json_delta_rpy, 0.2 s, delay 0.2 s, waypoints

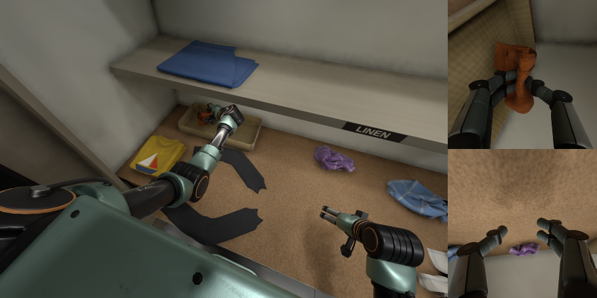R 421 -266 883, 49 0 -87, 9 99 5, 49, tips 0 -34 146, 12 32 146, -12 32 146. L 723 348 911, 49 70 -53, 30 43 85, 9, tips 0 11 145, 12 -15 146, -12 -15 146. Base. Head 22 52. Camera 123 28 1480, 57 23 -79, 37 -93 0

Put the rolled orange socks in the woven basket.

{"right": {"position": {"x": -0.2, "y": -0.1, "z": 0.2}, "rotation": {"roll": 0.0, "pitch": -0.5, "yaw": 0.0}, "thumb": {"thumb_x": 0.0, "thumb_y": 0.3, "thumb_z": 0.0}, "index": {"index_x": 0.0, "index_y": 0.4, "index_z": -0.2}, "middle": {"middle_x": 0.0, "middle_y": 0.7, "middle_z": -0.3}}, "left": {"position": {"x": -1.2, "y": -3.2, "z": -17.3}, "rotation": {"roll": -0.6, "pitch": 0.3, "yaw": 2.0}, "grip": 0.00, "thumb": {"thumb_x": 0.0, "thumb_y": -23.3, "thumb_z": -13.8}, "index": {"index_x": 0.0, "index_y": 19.0, "index_z": -7.9}, "middle": {"middle_x": 0.0, "middle_y": 20.3, "middle_z": -8.8}}, "base": {"forward": 0.0, "left": -0.1, "turn_left": 0.0}}
